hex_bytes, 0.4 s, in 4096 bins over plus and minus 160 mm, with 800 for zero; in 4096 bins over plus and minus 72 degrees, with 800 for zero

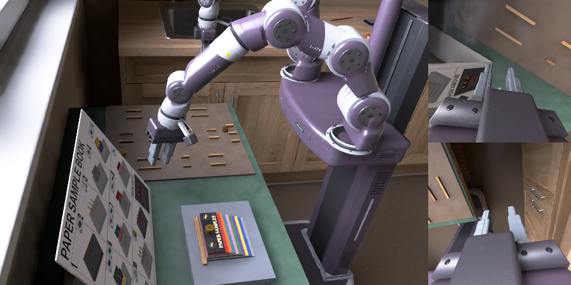R 18 613 1388, 0 100 -1, -19 1 98, 32. L -92 665 828, -22 97 -2, 86 20 48, 28. Base. Camera 1555, 5 59 81, 100 -8 0

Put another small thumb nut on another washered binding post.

800800800800800800AA1C7F7BE8BD85A85D544B41800800800
